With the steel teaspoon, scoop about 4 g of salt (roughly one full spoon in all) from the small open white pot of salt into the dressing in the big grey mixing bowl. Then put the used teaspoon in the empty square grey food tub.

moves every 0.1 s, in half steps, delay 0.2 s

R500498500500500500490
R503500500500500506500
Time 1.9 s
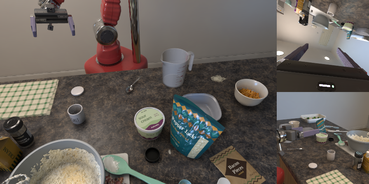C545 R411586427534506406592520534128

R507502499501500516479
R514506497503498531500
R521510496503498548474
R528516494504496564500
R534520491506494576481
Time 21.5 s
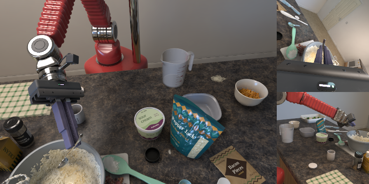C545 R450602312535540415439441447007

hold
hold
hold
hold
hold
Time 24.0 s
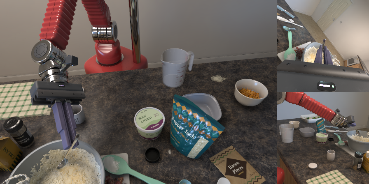C545 R449602312533534412432444453007

hold
hold
hold
hold
hold
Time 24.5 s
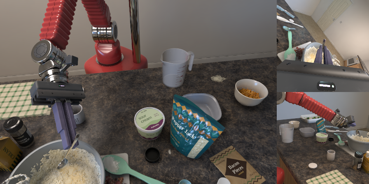C545 R449602312533534412432444453007

hold
hold
hold
hold
hold
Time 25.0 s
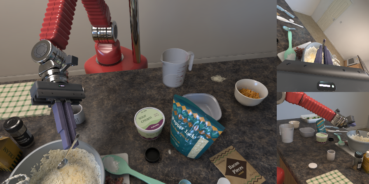C545 R449602312533534412432444453007

hold
hold
hold
hold
hold
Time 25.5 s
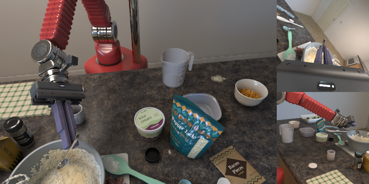C545 R449602312533534412432444453007

hold
hold
hold
hold
hold
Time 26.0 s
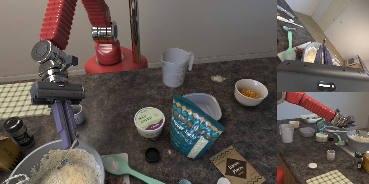C545 R449602312533534412432444453007

hold
hold
hold
hold
hold
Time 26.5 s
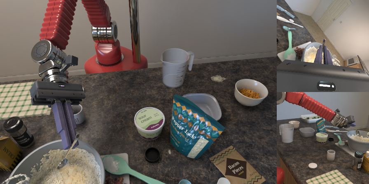C545 R449602312533534412432444453007

hold
hold
hold
hold
hold
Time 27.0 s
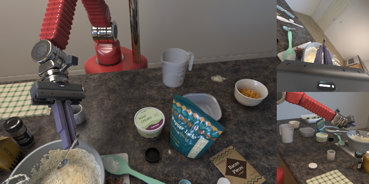C545 R449602312533534412432444453007

hold
hold
R496480516506500500500
R493460533511498497500
R489450548517496497500
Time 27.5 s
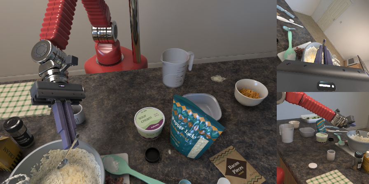C545 R449602312533534412432444453007

R486454559521494496500
R483464574527494496500
R479484586533492496500
R476506595534492494500
R476522598535492493500
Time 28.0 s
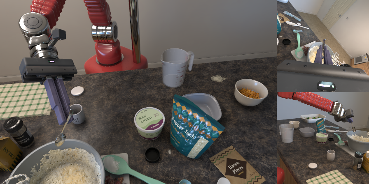C545 R446592326538547420432455442007

R479536598537490494500
R480550596537490494500
R480560593535490493500
R482568589533492493500
R485564575528492494500
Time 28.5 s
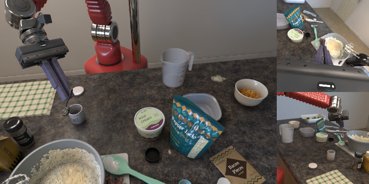C545 R440599351546566441435480426007

R490550558521494496500
R494532537514496497500
hold
R500500503501498501500
hold
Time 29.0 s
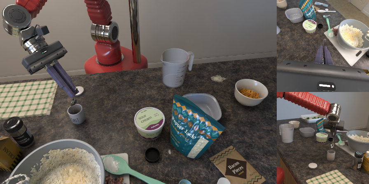C545 R437614369552575459439499421007

hold
hold
hold
hold
R500498500
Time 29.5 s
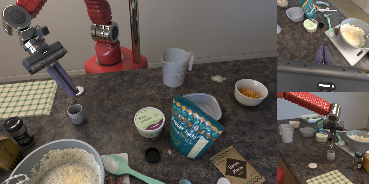C545 R437614369552575460440500420007

hold
hold
hold
hold
hold
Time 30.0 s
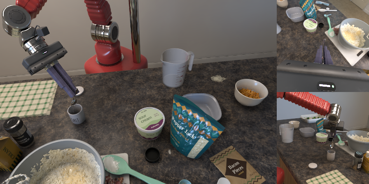C545 R437614369552575460440500420007

hold
hold
hold
hold
hold
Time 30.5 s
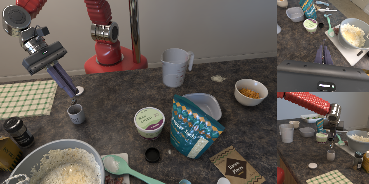C545 R437614369552575460440500420007

hold
hold
hold
hold
hold
